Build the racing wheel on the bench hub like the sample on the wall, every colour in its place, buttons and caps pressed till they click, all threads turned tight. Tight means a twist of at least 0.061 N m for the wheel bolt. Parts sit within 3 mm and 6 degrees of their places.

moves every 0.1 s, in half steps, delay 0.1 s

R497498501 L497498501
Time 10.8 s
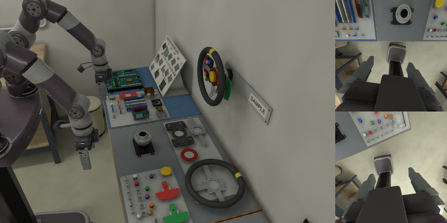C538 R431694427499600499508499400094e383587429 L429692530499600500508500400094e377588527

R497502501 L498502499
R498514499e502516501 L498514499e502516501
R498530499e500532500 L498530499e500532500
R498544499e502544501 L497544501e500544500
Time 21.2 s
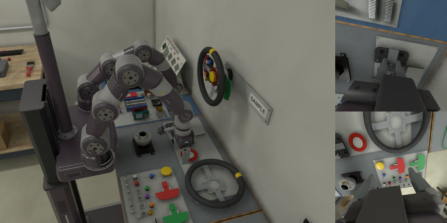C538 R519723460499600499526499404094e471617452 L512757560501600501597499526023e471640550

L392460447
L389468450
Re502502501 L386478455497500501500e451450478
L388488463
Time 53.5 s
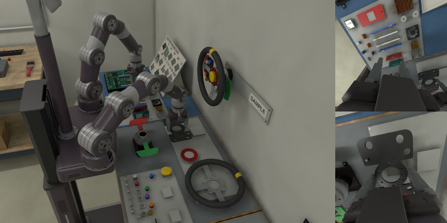C538 R516755541500600501596499526089e481654500 L462728604500600499597500475046e432619567

R395442450
R384458446497500501500e437414474 Le502504501
R378472445
R381486449
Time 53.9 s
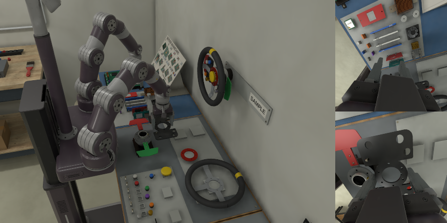C538 R493746531501600501596499526089e467636494 L462728604500600499597500475046e432619567

R390498453
R412508462
R440516471
R466520484
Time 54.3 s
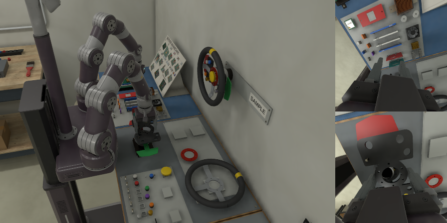C538 R475747524501600500596499527089e458631492 L462728604500600500597500475046e432619567

R484516491
R497510497
hold
hold
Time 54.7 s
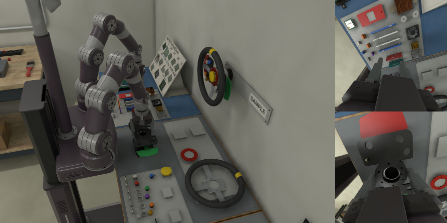C538 R474750523500600500596500527089e458632493 L462728604500600500597500475046e432619567

hold
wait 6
R499502497
R499506497
R499508497
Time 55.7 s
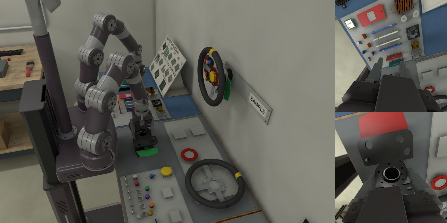C538 R474750523500600500596500527089e458632493 L462728604500600500597500475046e432619567

R499508497
R499510497
R499510497
R499508497
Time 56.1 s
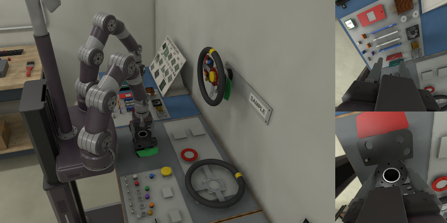C538 R474753523500600500596500527089e459634494 L462728604500600500597500475046e432619567

R499504497
R499502497
hold
hold
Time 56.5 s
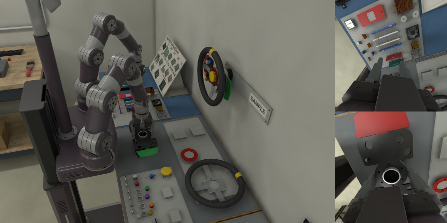C538 R474754523500600500596500527089e459635495 L462728604500600500597500475046e432619567

hold
R499498497500500500510
hold
hold
hold
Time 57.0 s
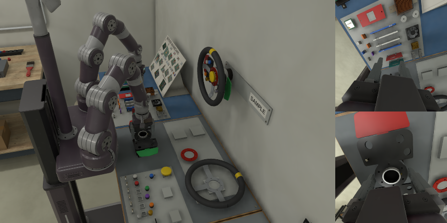C538 R474754523500600500596500527094e460635495 L462728604500600500597500475046e432619567

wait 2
R499492497
R499482497
R506468492
R520456482
R544454471
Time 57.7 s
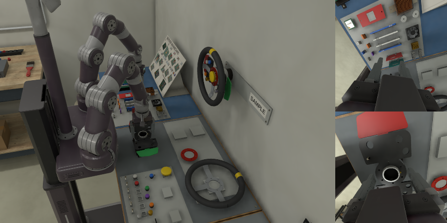C538 R474751523500600500596500527094e459633493 L462728604500600500597500475046e432619567

R570462455
R593478441
R605494433
R611504429
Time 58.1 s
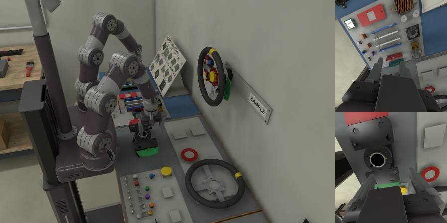C538 R491743513499600501596501527094e468629482 L462728604500600500597500475046e432619567

R613506430499500497500
R611508429
R612508427
R612508427
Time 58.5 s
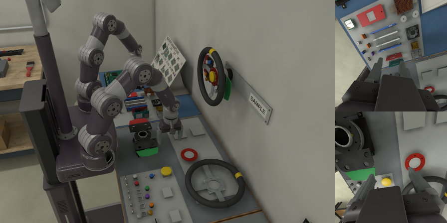C538 R514745499499600501596501527094e481633474 L462728604500600500597500475046e432619567

R612508427
R612512427
R609518428
R604526432
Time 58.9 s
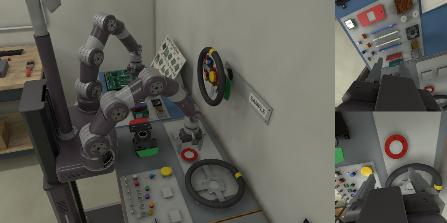C538 R534746486499600500596501527094e491639468 L462728604500600500597500475046e432619567

R592534438
R570538451
R546538467
R525532482500500496500
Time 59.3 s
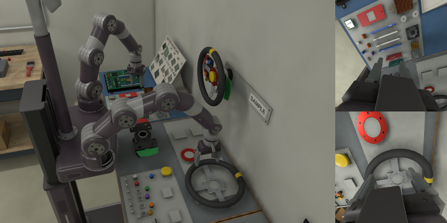C538 R553753473498600500596501526094e502651462 L462728604500600500597500475046e432619567

R509522493
R501510498
hold
hold
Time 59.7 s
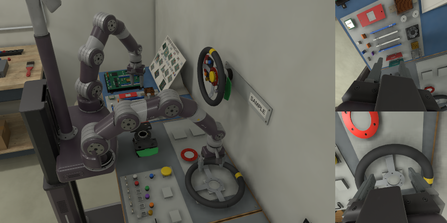C538 R556758471500600500596500526094e505656461 L462728604500600500597500475046e432619567

hold
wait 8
R497510501500500500460
R497522501500500500460
R497538501500500500464
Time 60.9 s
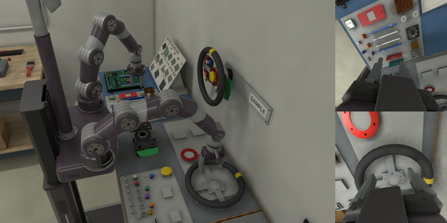C538 R556759471500600500596500526074e505656461 L462728604500600500597500475046e432619567

R497548501
R496546500
R498532499
R498520499
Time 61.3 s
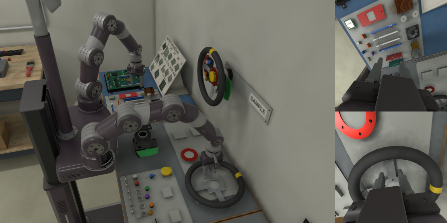C538 R556768472500600500596500526038e507663462 L462728604500600500597500475046e432619567

R498514499
hold
R501500498
R499498497
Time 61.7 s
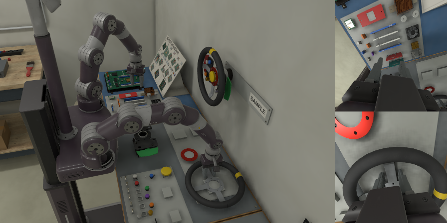C538 R556771472500600500596500526038e508665462 L462728604500600500597500475046e432619567

hold
hold
hold
R498498499500500500462
hold
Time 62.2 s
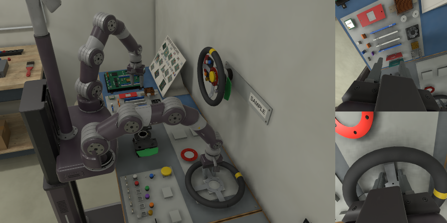C538 R556771472500600500596500526036e508665462 L462728604500600500597500475046e432619567

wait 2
R498494499
R498484499
R495464502
R489440506
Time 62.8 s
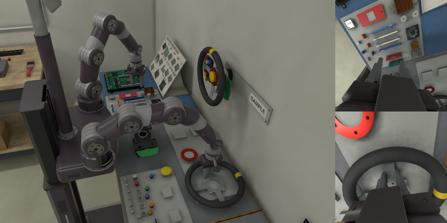C538 R556770472500600501596500526026e507663462 L462728604500600500597500475046e432619567

R471422518
R451418534
R435428549
R420442558
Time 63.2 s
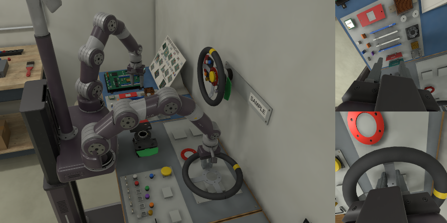C538 R551758476501600501597499526026e502652463 L462728604500600500597500475046e432619567

R413452564
R408462566
R407472568
R405482567
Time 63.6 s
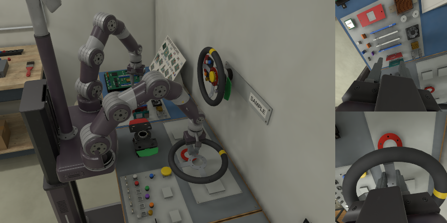C538 R534748489501600501597499526026e490640470 L462728604500600500597500475046e432619567

R405488569
R405492569
R405494569
R405494569
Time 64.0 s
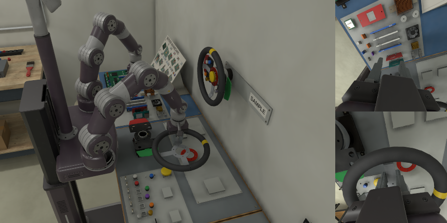C538 R513746506501600501597499526026e477634481 L462728604500600500597500475046e432619567

R403496568
R405494569499498502500
R405494569
R403494568
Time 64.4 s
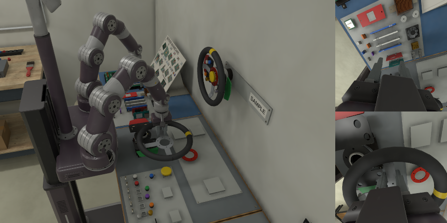C538 R494746521500600501597499526026e466633489 L462728604500600500597500475046e432619567

R406496565
R412498561
R427504552
R446510536
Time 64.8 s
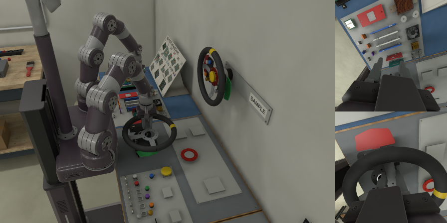C538 R475747535500600501597499526026e457635497 L462728604500600500597500475046e432619567

R466512520
R484510507
R496506498
hold
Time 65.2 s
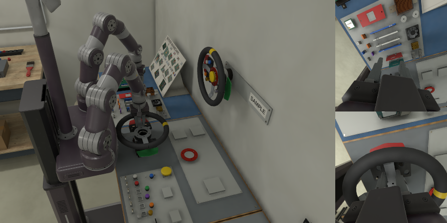C538 R470750539500600502596500527026e455637500 L462728604500600500597500475046e432619567

hold
R497494497496500498500
hold
R499494497496500498500
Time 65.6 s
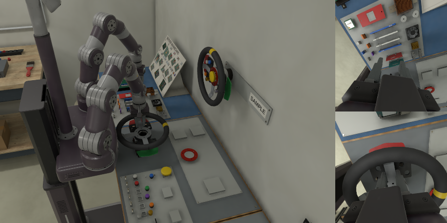C538 R470750539500600501596500527026e455637500 L462728604500600500597500475046e432619567

R499494497
hold
hold
R499494497496500500500
hold
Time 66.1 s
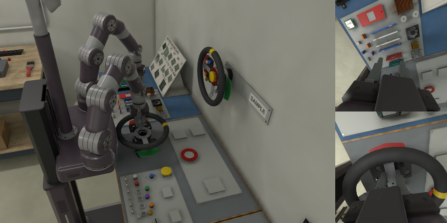C538 R470750539500600501596500526026e455637500 L462728604500600500597500475046e432619567

hold
R498494495
hold
hold
hold
